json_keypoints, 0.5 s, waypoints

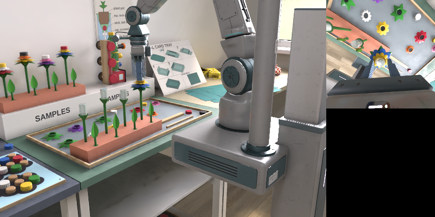R 479 43 1005, -1 0 -100, 66 -75 -1, 39. Base. Camera -442 908 1267, 65 -70 -30, -74 -68 -1
{"arm": {"points": [480.3, 43.3, 1124.5, 459.7, 65.5, 1004.7, 498.8, 21.3, 1004.4]}, "base": [0.0, 0.0, 0.000]}

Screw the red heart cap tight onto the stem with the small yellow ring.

{"arm": {"points": [475.9, -20.3, 1123.7, 450.8, -3.6, 1003.9, 499.1, -37.5, 1003.5]}, "base": [-0.2, 0.0, 0.000]}
